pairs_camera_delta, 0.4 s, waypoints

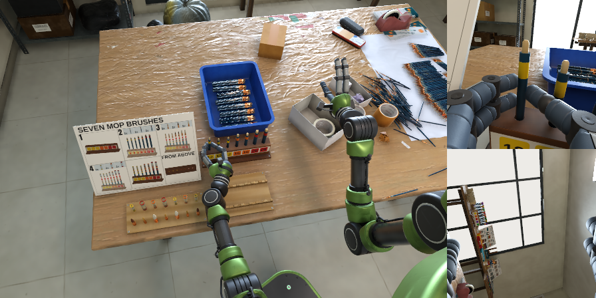R 369 -254 1050, -16 -95 27, 8 -28 -96, 126, tips 0 -75 146, 12 74 147, -12 74 147. L -54 -10 1224, -38 -79 48, 92 -29 25, 5, tips 0 12 145, 12 -11 146, -12 -10 147. Base. Camera 1912, 3 -52 -85

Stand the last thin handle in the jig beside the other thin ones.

R: position x=+0 y=+0 z=+0 rotation rx=+0.1 ry=+0.0 rz=+0.0 thumb thumb_x=+0 thumb_y=+0 thumb_z=+0 index index_x=+0 index_y=+0 index_z=+0 middle middle_x=+0 middle_y=+0 middle_z=+0 | L: position x=+0 y=+7 z=+11 rotation rx=-0.1 ry=+0.0 rz=+0.0 grip=-5 thumb thumb_x=+0 thumb_y=-10 thumb_z=-4 index index_x=+0 index_y=+9 index_z=-4 middle middle_x=+0 middle_y=+9 middle_z=-4 | base forward=+0 left=+0 turn_left=+0.0
